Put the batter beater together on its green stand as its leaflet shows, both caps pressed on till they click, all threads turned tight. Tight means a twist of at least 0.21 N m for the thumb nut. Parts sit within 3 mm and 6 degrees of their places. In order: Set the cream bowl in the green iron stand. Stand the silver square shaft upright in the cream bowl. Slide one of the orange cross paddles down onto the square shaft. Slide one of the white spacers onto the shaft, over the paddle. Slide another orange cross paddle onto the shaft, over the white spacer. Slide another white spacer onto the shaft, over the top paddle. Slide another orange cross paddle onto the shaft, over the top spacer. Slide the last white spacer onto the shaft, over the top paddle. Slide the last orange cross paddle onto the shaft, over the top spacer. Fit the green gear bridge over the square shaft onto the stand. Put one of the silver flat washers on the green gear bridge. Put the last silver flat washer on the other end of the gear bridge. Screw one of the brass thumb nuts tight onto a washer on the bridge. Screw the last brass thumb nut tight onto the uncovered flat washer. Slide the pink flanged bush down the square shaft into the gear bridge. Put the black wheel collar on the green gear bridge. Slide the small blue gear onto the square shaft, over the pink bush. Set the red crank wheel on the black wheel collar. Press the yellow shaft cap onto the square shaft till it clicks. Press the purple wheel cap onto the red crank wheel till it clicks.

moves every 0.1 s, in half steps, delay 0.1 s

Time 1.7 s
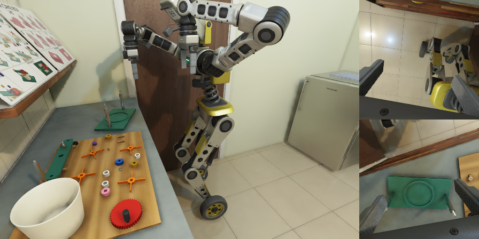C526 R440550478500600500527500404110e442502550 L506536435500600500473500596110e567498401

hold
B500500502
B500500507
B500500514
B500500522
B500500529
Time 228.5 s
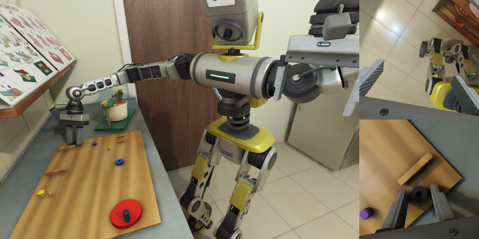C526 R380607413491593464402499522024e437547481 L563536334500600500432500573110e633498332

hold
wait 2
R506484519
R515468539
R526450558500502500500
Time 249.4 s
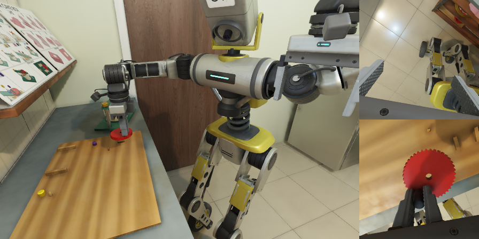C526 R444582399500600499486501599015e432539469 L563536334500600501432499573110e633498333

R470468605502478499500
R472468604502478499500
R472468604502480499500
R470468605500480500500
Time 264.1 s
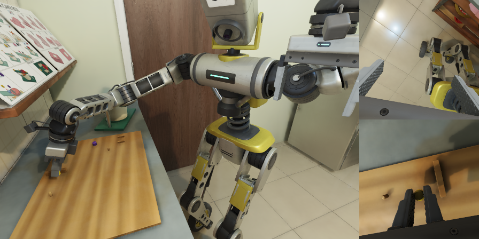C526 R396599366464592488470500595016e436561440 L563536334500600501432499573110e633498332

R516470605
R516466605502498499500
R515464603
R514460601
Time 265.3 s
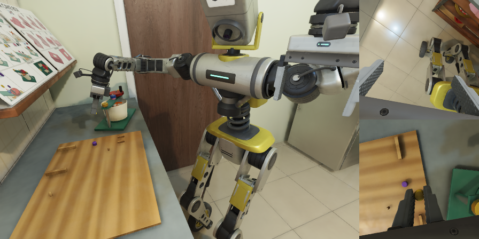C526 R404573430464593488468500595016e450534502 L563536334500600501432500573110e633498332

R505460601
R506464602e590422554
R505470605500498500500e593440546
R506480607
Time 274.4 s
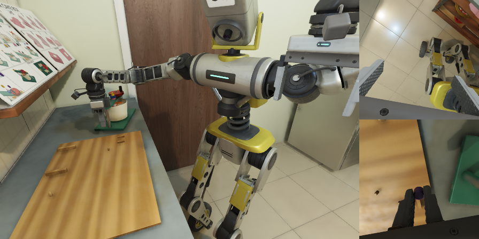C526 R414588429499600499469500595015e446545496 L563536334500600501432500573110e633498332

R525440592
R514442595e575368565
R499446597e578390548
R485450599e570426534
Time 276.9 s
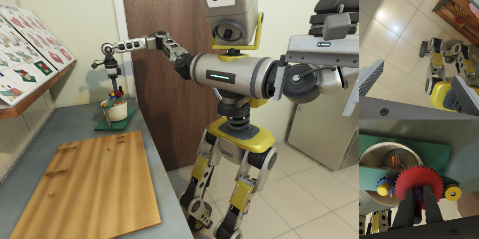C526 R407572491501600499467501594015e474511515 L563536334500600500432500573110e633498332

hold
R500504500500500500510
hold
hold
hold
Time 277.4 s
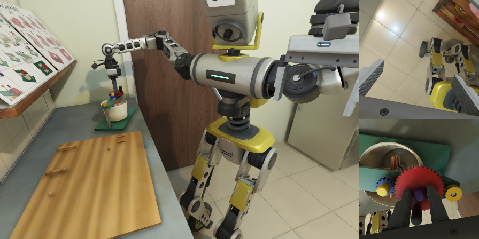C526 R407573491500600499467501594025e474511515 L563536334500600500432500573110e633498332

R500496500
R497484499
R497472499
R500478500
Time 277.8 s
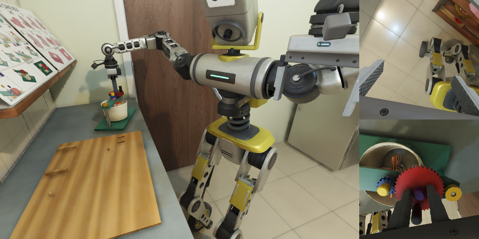C526 R406571490500600499467501594025e474510515 L563536334500600500432500573110e633498332

hold
hold
R500500500500500500474
hold
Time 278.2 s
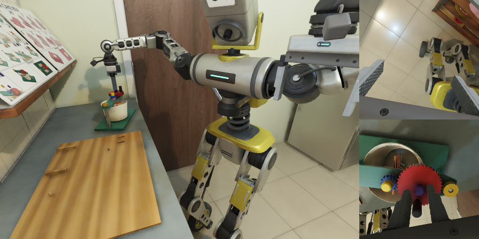C526 R407569491500600499467501594025e474510515 L563536334500600500432500573110e633498332

R500500500
hold
R500502500
R500512500
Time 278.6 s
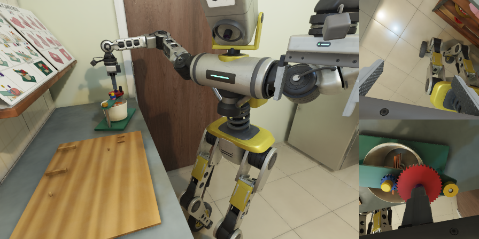C526 R407569491500600499467501594000e474510515 L563536334500600500432500573110e633498332

R500522500
R499526498
R500536500
R500538500
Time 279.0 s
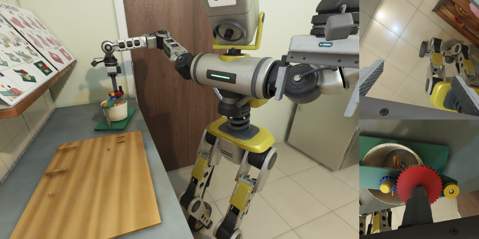C526 R407570491499600499467500595000e475510515 L564536334500600501432499573110e633498332

R500534500
R499520498
R499506498
R499504498
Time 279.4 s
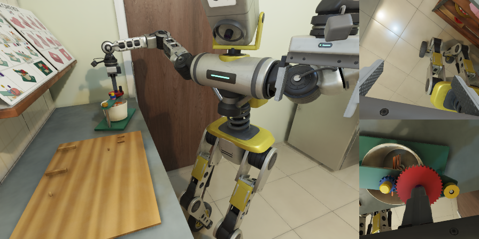C526 R407570491500600499467501594000e474510515 L563536334500600500432499573110e633498332

hold
hold
hold
R503478501e503502503
R508452503
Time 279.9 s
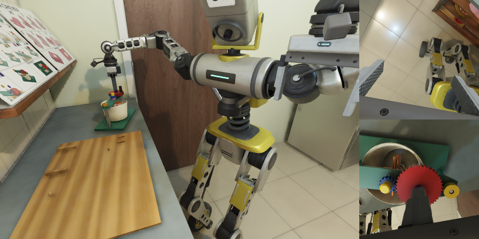C526 R407569490500600499467501594000e474510515 L563536334500600500432500573110e633498332

R526436510
R549434517500500500540
R566436525500500500540
R573442527500500500540
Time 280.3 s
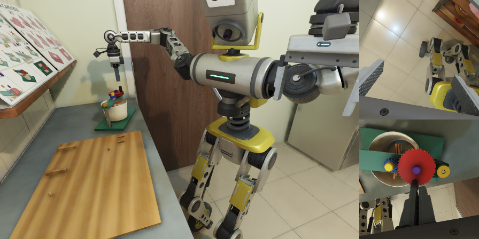C526 R416555494500600499467501594034e484505517 L563536334500600500432500573110e633498332

R564452522500500500526
R548464518
R525482511
hold
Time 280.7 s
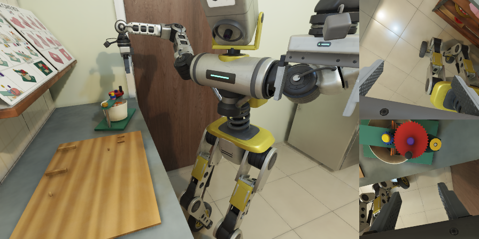C526 R426547498499600499467500594060e495502518 L563536334500600500432500573110e633498332

hold
hold
R500500500
hold
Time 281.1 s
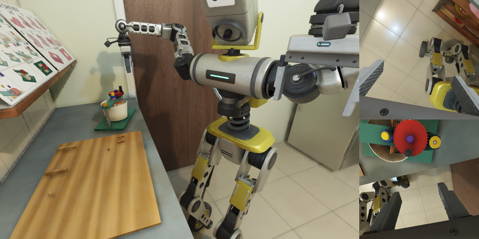C526 R427547498500600499467501594060e495502518 L563536334500600500432500573110e633498332

hold
hold
hold
hold
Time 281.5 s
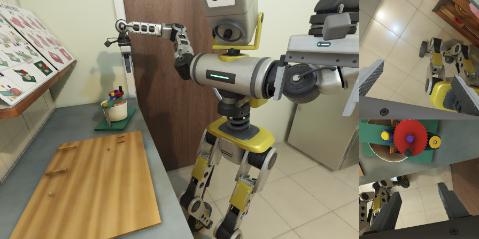C526 R427547498500600499467501594060e495502518 L563536334500600500432500573110e633498332

hold
hold
hold
hold
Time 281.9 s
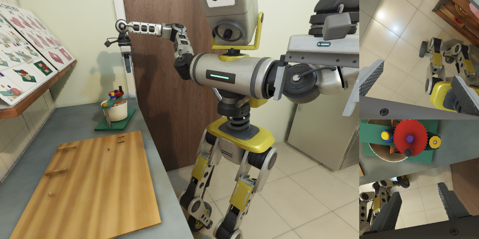C526 R427547498500600499467501594060e495502518 L563536334500600500432500573110e633498332

done
